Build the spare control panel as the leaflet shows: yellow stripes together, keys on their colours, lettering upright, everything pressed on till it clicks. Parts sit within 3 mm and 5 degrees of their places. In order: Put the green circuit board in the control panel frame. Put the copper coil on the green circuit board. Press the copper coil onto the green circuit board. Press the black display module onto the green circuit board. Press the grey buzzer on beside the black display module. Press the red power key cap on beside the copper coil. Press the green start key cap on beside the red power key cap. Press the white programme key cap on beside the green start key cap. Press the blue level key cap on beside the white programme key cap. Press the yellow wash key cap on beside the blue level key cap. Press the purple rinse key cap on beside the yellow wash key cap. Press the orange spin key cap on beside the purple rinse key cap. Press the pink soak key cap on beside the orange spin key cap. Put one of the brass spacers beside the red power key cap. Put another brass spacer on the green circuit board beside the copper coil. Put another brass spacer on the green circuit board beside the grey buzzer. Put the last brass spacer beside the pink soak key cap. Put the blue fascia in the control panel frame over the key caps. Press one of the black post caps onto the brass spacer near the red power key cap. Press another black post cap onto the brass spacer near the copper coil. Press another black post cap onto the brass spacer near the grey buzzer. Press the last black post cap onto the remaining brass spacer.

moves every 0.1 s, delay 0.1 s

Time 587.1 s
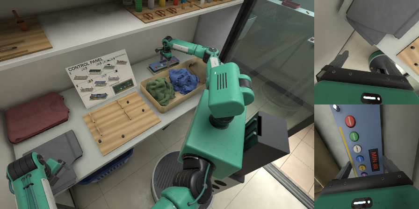C551 R533715544500600500445500584093e610654491 L407683287500600500541500591110e468631215

hold
R500501499500500500511
hold
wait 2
R501496499
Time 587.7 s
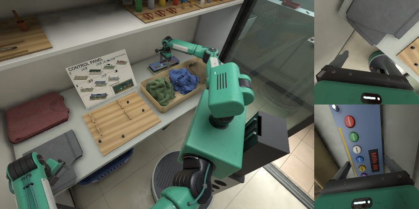C551 R532716544500600500445500584104e610654491 L407683287500600500541500591110e468631215

R501486499
R500475497500500500491
R492466490e496492501
R483464480500500500488e492491502
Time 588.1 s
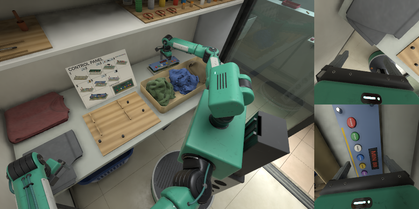C551 R532711544500600500445500584096e610653491 L407683287500600500541500591110e468631215

R472472470e486494502
R465483462500500500488e482498503
R461489458e478499503
R462491458500500500488e476499502
